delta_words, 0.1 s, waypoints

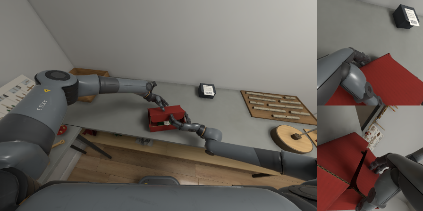R 123 558 358, -39 0 92, -92 -5 -39, 88, tips 17 -5 123, 28 98 124, 6 99 124, -17 98 121. L 42 573 440, 64 52 -57, -20 -60 -77, 96, tips 17 15 121, 29 -108 123, 6 -109 124, -18 -110 120. Base. Head 1 52. Camera 1467, 0 78 62, 100 0 0

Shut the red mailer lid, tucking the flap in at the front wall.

R left 2 down 8 near 3 tipaway 2 cw 2 close 2t500500500i500500500m500499500r500500500 L left 3 down 4 near 4 tipaway 5 cw 1 tipleft 2t500500500i500500500m500502500r501507502 B500500500 E497500
